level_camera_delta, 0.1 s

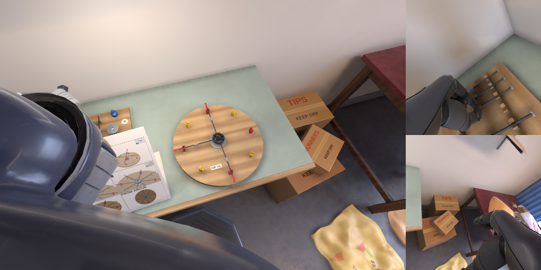R 503 252 65, 0 100 0, 43 0 91, 96, tips 15 -12 123, 21 106 124, 4 106 125, -13 107 122, -28 104 102. L -542 691 350, 0 100 0, 96 0 29, 0, tips 15 -38 125, 16 -56 126, 6 -44 74, -10 -40 66, -22 -39 60. Base. Head 25 62. Camera 1505, 0 88 47, 100 0 0

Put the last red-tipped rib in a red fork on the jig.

R500500500500500500500t500500500 L500494500t501491497i502509497m500500497r500500497l501500497 B500500500 E499500
